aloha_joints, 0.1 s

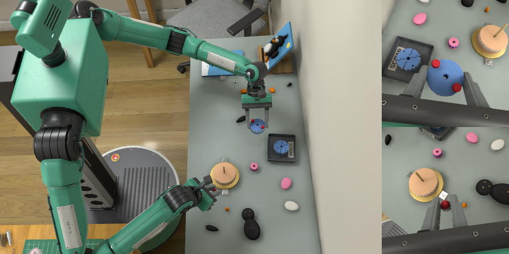R joints 1 48 -13 124 -126 64 -8, 512 -266 142, 50 43 -75, 66 -75 0, 17. L joints 47 17 -47 72 -103 73 -57, 677 8 116, 1 -67 -74, -100 -1 -1, 57. Torso joints 727. Base. Camera 597 -815 1521, -11 50 -86, 99 2 -11
[0.826, 0.298, -0.824, 1.259, -1.790, 1.266, -0.998, 0.52, 0.025, 0.835, -0.222, 2.164, -2.199, 1.114, -0.137, 0.16, 0.727, 0.000, 0.000, 0.000]

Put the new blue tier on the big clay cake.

[0.856, 0.256, -0.854, 1.219, -1.738, 1.338, -1.112, 0.49, 0.025, 0.835, -0.222, 2.164, -2.198, 1.114, -0.137, 0.00, 0.727, 0.000, 0.000, 0.000]
